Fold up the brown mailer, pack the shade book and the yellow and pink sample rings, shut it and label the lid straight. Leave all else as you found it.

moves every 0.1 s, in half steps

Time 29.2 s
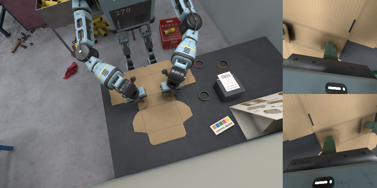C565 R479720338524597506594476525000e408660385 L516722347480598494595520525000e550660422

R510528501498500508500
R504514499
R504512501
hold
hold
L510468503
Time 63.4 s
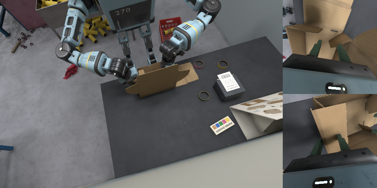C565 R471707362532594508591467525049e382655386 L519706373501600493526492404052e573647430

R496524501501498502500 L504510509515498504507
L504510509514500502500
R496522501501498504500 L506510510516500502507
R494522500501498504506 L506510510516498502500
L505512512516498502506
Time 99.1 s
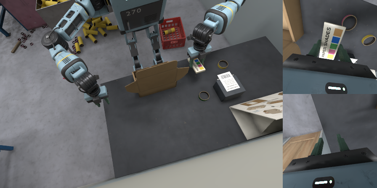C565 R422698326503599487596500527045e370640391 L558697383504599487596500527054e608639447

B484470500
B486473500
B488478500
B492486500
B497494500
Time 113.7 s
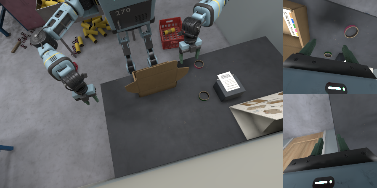C565 R408698329504599487596500527045e355640394 L553698393507597475596500526086e600639464

L592506535e528488580
L581520532
L564538525
L538560514
L515572504
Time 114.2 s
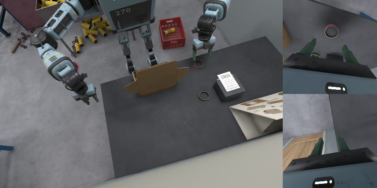C565 R408698329504599487596500527045e355640394 L572706400506597475596500526086e605639480

L502556501
L500528500
L500510500
hold
hold
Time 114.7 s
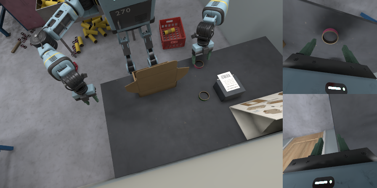C565 R408698329504599487596500527045e355640394 L572714400507597475596500526086e605642479

hold
L497534505500498500497
L494562509
L496554507500500500497
L498524501
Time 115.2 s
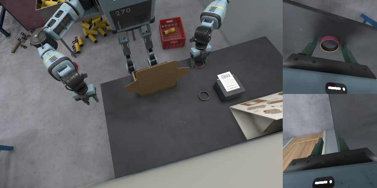C565 R408698329504599487596500527045e355640394 L572723402507597475596500527080e604645478

L498508499500500500497
L500502500
L502500501500500500497
hold
hold
hold
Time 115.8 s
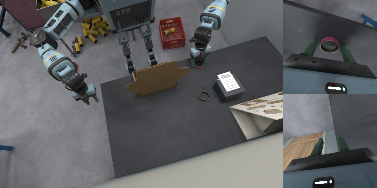C565 R408698329504599487596500527045e355640394 L571724402507597475596500527074e604646478

L500500500500500500497
hold
L500500500500500500497
hold
L500500500500500500497
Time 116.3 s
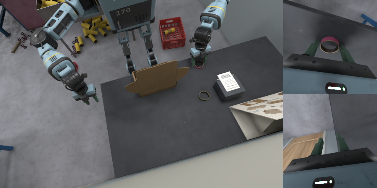C565 R408698329504599487596500527045e355640394 L571724402507597475596500527068e604646478

hold
L500500500500500500497
hold
L500500500500500500497
hold
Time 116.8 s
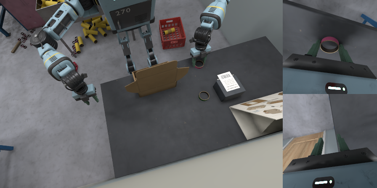C565 R408698329504599487596500527045e355640394 L571724402507597475596500527059e604646478

L500500500500500500497
hold
L500500500500500500497
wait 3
L500456500e505478505
L498412499e508462510
L488400497
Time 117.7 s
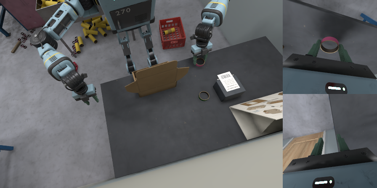C565 R408698329504599487596500527045e355640394 L571714401507597475596500527057e605641479

L475418493
L455438484
L432458476
L413474471
L405484469e471504416
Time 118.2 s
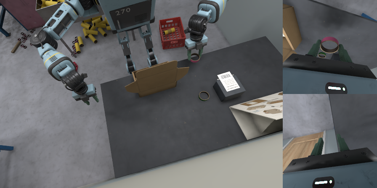C565 R408698329504599487596500527045e355640394 L557699397507597475596500527057e602639469

L401492468e463504412
L399494467e455508412
L399496469e448510414
L399498467e442510416
L399500467e437510419
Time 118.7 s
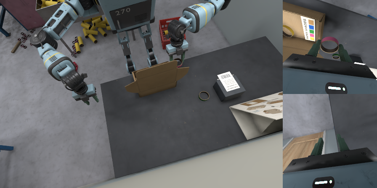C565 R408698329504599487596500527045e355640394 L530698388507597475596500527057e589641445

L399500467499500502500e431510424
L401500469e425508431
L401500469e420506435
L402504470e418508441
L408514471e418512449
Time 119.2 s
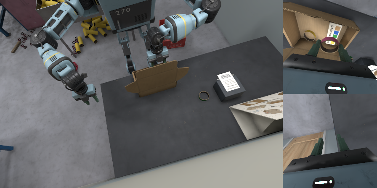C565 R408698329504599487596500527045e355640394 L504698379507597475596500527057e568644426

L422538475
L441566482
L467590491
L488594497
L500576500e492534506
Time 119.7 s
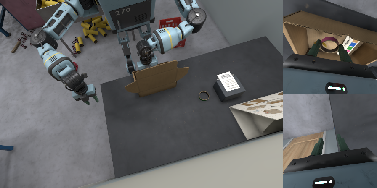C565 R408698329504599487596500527045e355640394 L490716375507597475596500527057e555654422

L501550502
L502522501
L500508500
hold
hold
